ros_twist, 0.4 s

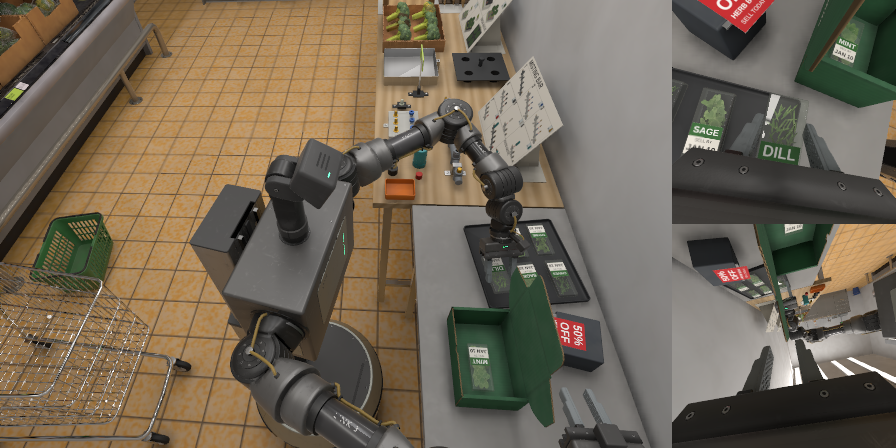R 647 -154 1175, -21 92 -34, -98 -22 0, 32. L 557 228 932, 20 -49 -85, -93 -37 0, 55. Base. Camera 319 -451 1961, -22 57 -79, 96 29 -5

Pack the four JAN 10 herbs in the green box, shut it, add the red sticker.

right_twist: {linear: {x: 0.000, y: 0.000, z: 0.000}, angular: {x: 0.00, y: 0.00, z: 0.00}}
right_gripper: {position: 0.032}
left_twist: {linear: {x: -0.129, y: -0.146, z: 0.081}, angular: {x: -0.01, y: 0.01, z: -0.11}}
left_gripper: {position: 0.051}
cmd_vel: {linear: {x: 0.000, y: 0.000}, angular: {z: 0.000}}
